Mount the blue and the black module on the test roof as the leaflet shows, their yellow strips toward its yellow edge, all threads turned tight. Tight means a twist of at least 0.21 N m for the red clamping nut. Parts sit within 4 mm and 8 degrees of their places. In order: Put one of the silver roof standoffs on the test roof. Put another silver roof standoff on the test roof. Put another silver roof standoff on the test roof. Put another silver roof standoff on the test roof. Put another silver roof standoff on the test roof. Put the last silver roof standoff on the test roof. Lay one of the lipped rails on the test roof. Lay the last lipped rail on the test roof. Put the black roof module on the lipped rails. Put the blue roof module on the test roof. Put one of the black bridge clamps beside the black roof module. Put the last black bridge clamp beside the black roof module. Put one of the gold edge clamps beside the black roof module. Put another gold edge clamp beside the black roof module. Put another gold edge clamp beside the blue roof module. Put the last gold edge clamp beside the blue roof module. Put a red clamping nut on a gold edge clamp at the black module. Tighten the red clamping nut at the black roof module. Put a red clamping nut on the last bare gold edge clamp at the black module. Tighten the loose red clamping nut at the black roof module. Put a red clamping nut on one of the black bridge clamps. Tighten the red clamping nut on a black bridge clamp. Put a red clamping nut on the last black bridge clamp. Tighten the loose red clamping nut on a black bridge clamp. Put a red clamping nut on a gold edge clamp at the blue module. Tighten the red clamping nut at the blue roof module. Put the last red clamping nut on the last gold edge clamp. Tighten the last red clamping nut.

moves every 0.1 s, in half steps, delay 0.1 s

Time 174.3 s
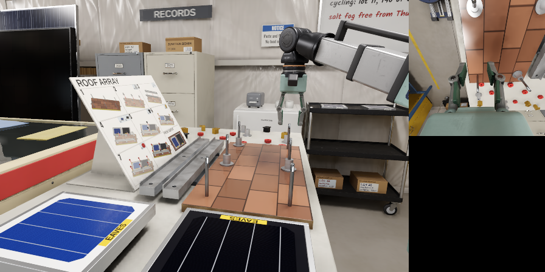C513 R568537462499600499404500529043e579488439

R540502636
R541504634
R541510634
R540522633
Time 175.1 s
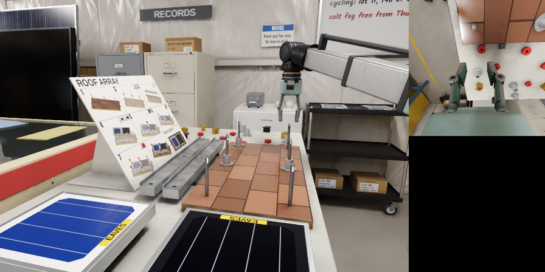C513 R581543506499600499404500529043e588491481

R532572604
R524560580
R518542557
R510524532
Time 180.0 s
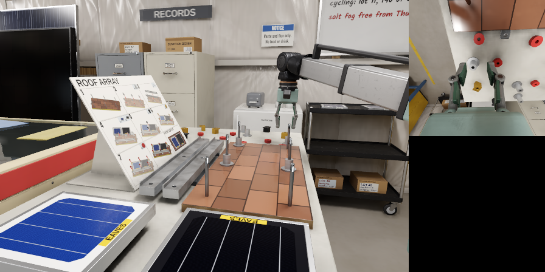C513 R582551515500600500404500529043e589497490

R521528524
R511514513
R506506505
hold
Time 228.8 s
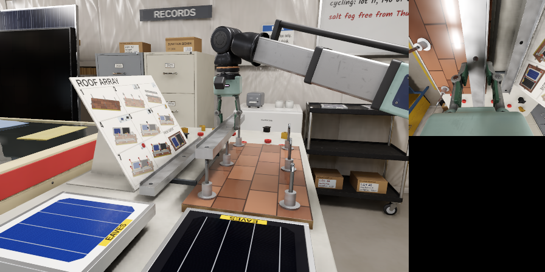C513 R520538452503600500404503529036e537488437

R498510499
R497512501
R497512501
R500514500
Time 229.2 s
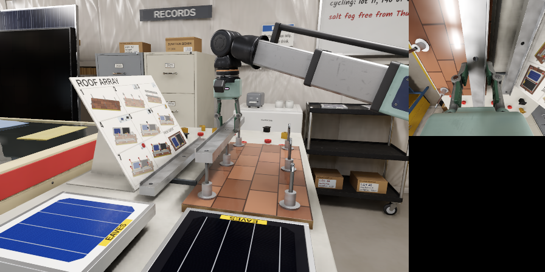C513 R520540452503600500404503529036e537490437

R500512500
R500510500
R500508500
hold
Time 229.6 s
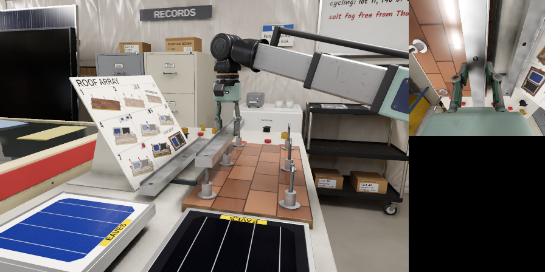C513 R520542452503600500404503529036e537492436

hold
hold
hold
R500506500499500502500
R500514500
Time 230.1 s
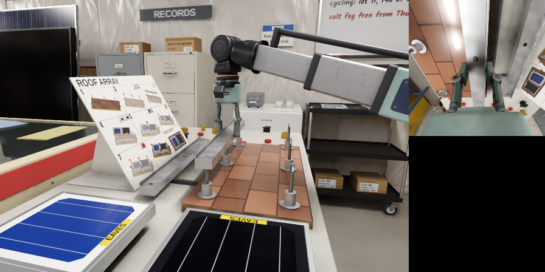C513 R520543452503600500404503529036e537492436

R500524500
R500530500501500503500
R500534500
R500534500500500504500
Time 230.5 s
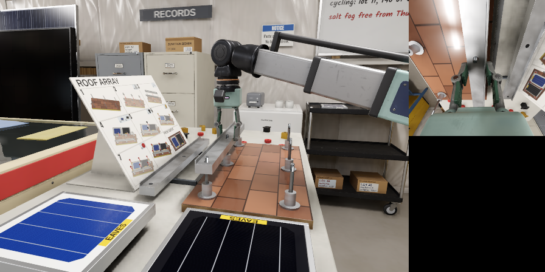C513 R520547452502600500404502529036e537495436

R500530500
R500520500
R500512500
hold
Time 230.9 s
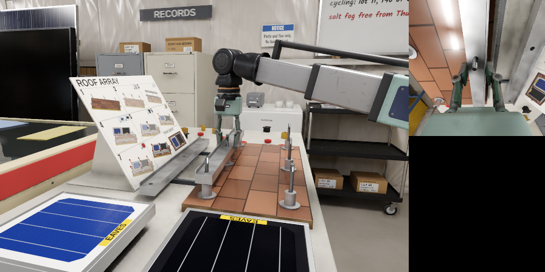C513 R520552452500600500404500529036e539500436

hold
hold
R500500500500500500512
hold
hold
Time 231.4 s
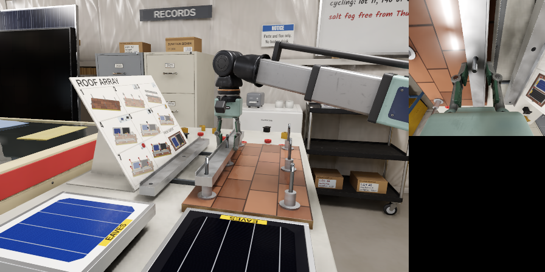C513 R520553452500600500404500529036e539501436

hold
hold
hold
R500480500500500500496
R498458499
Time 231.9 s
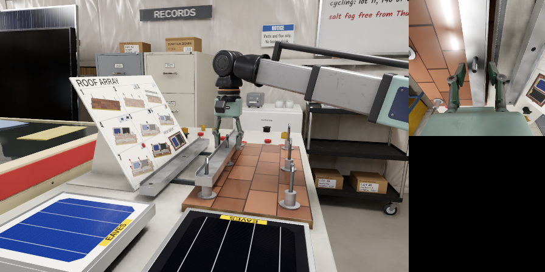C513 R520553452500600500404500529048e539501436

R495428502
R487412504
R460424513
R428450522
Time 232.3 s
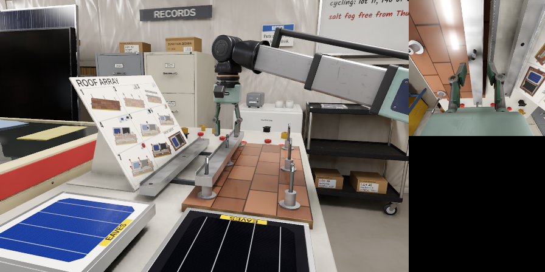C513 R518541452500600500404500529044e538492437

R399476531
R382492536
R380508537
R388526534
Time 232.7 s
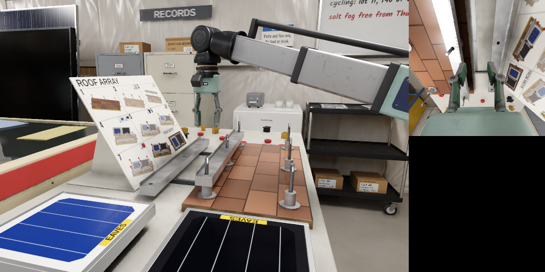C513 R502537457500600500404500529044e524486442

R417556525
R451580513
R479580505
R495562502
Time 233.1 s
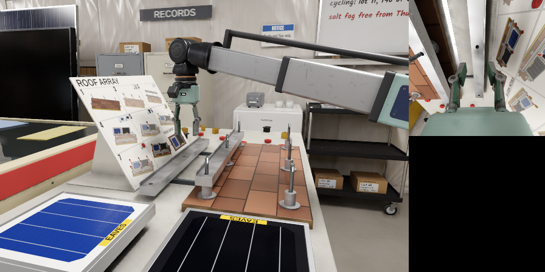C513 R489546461501600500404501529044e509492447

R500536500
R500520500
hold
hold
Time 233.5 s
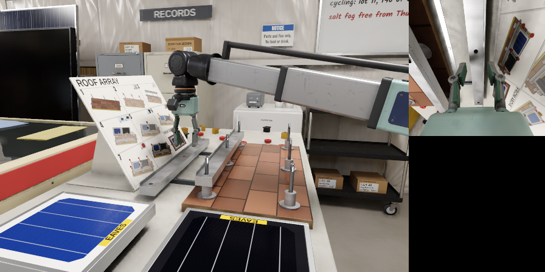C513 R489553461500600500404500529044e509500447

hold
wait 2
R502510501
R502520501
R502536501
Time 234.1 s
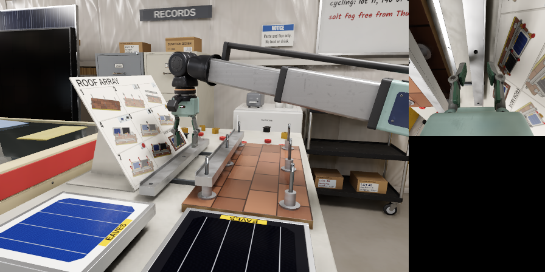C513 R489553461500600500404500529044e509500447

R500544500
R500542500
R500532500
R500518500
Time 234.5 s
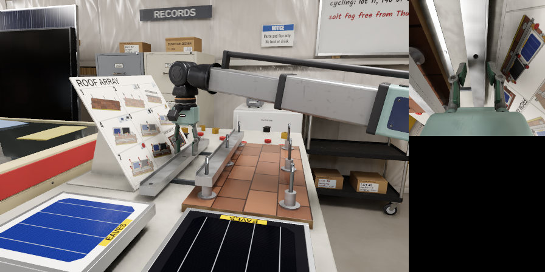C513 R489560461500600500404500529044e509506447

hold
hold
R500500500500500500482
hold
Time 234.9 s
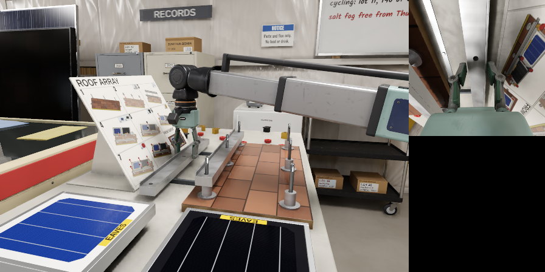C513 R489562461500600500404500529044e509508447

hold
hold
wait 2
R500488500
R500472500
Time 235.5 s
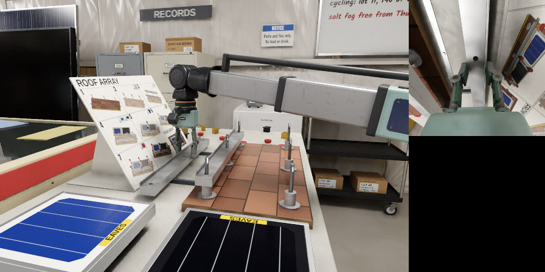C513 R489562461500600500404500529036e509508447

R500440500
R500412500
R500390500
R503384499
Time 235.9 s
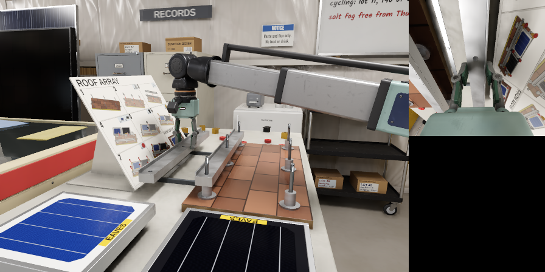C513 R489552461500600500404500529036e509501447

R508396497500494500500
R515416492500486500500
R527446487500472500500
R539472482500460500500
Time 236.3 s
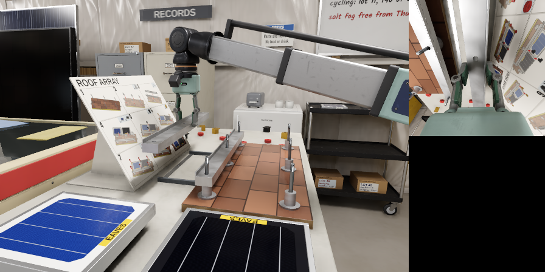C513 R490536461500600500403500525036e510486446

R553490476500448500500
R561496473500440500500
R567496469500436500500
R567498469498434499500
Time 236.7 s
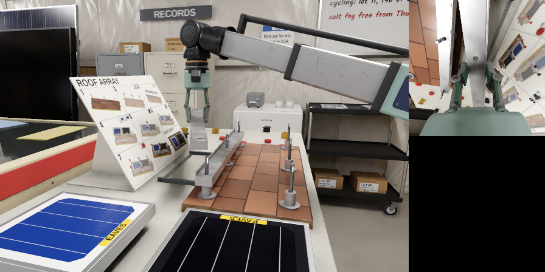C513 R499534457500600500400500494036e517483443

R568498468498434499500
R568498468498434499500
R568498468500434500500
R567498469500434500500
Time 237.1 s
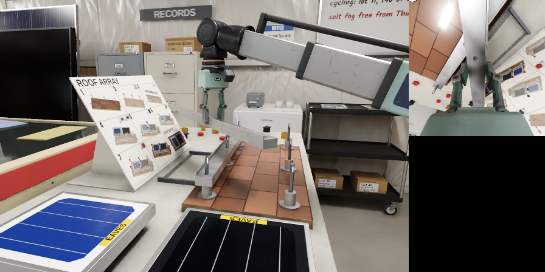C513 R510533451500600500410500457036e528484437

R567500469500432500500
R565498470498432499500
R562498471498432499500
R558498471500432500500
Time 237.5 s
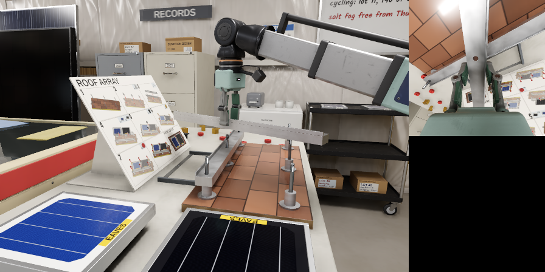C513 R521533446500600500434500425036e539484432

R555500472500434500500
R551500475500434500500
R547500475501434498500
R543500477501432498500
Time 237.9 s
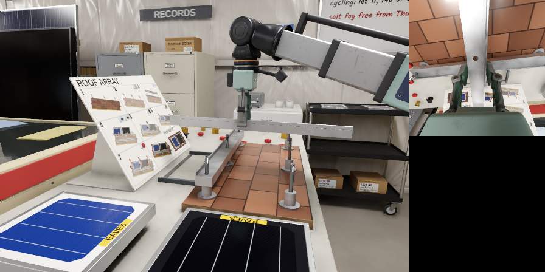C513 R530534442499600500467500405036e548485427

R541500478501432498500
R538500479498432499500
R533502479498434499500
R531502480498434499500
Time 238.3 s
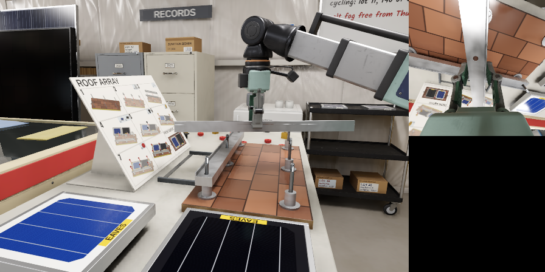C513 R537534438500600500507500400036e555485424

R527502482501434498500
R524502483501432498500
R523502482500432500500
R523502482500432500500
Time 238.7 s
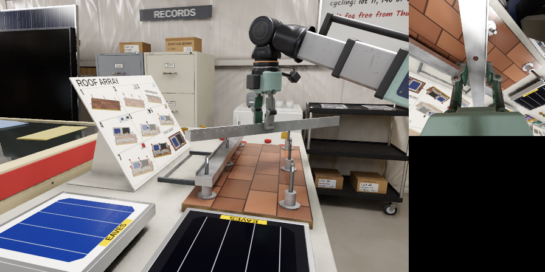C513 R541535435500600500545500410036e559486421

R524502483500434500500
R524502483500434500500
R523502482500434500500
R523500482500436500500
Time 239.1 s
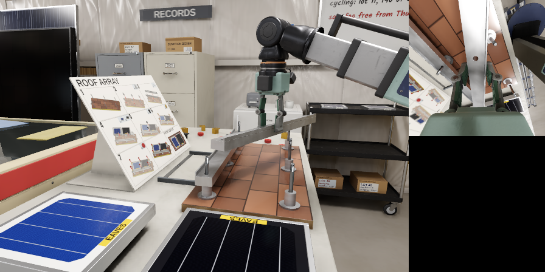C513 R545535432500600500576500434036e563487418

R519500485501442498500
R517500489501452498500
R512500490500466500500
R508500493500478500500
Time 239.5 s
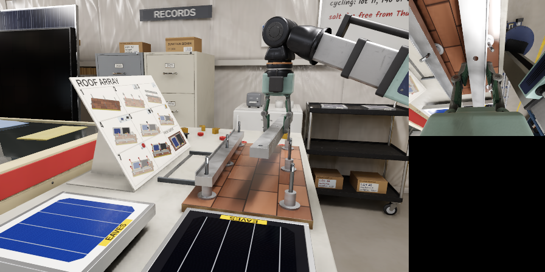C513 R548536430500600500593500462036e566488415

R505498496500488500500
hold
hold
R500498500502498501500
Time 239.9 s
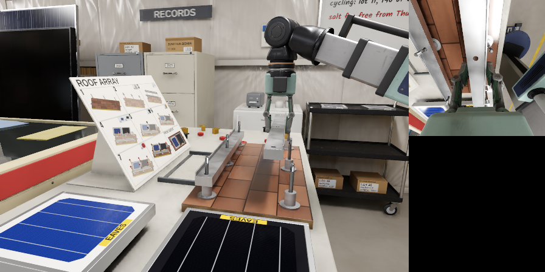C513 R549536429500600500595500469036e567488414

hold
hold
hold
R510498498
R519500494
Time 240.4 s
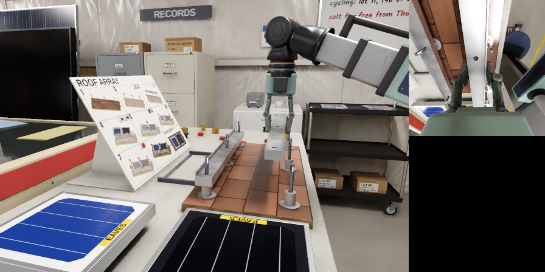C513 R549536429500600500595500470036e567488414

R534500491501500503500
R542500488
R539500489501500503500
R531502491501500503500
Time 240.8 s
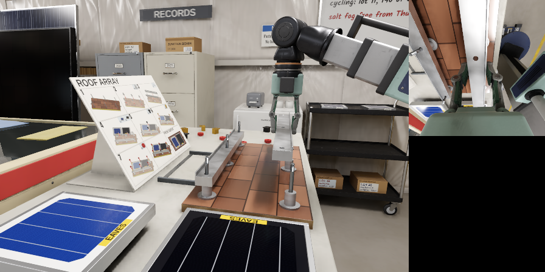C513 R554536428499600500595501470036e572488413

R518504496
R508504497
R503506499
R500506500
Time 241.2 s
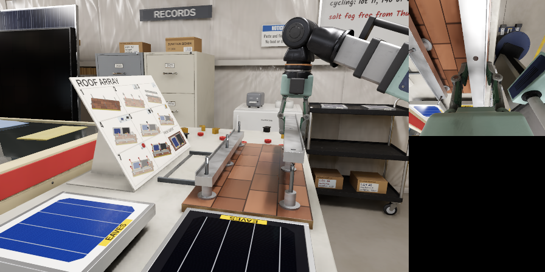C513 R558537427497600500595503470036e576489411

R500508500
R500510500
R501512498
R503512499
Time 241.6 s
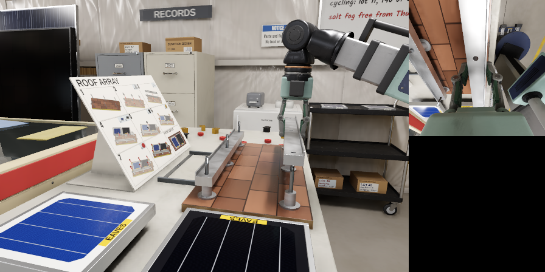C513 R558538427497600500595503470036e576490411

R503512499
R502512501
R500512500
R500512500
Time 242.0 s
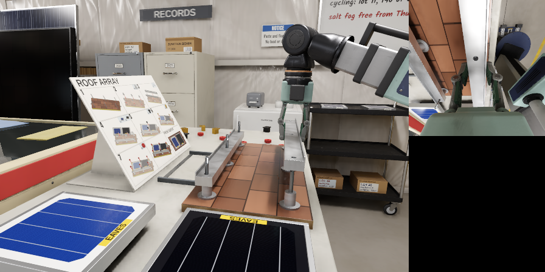C513 R558541427497600501596503471036e577492411

R500510500
R500508500
hold
hold
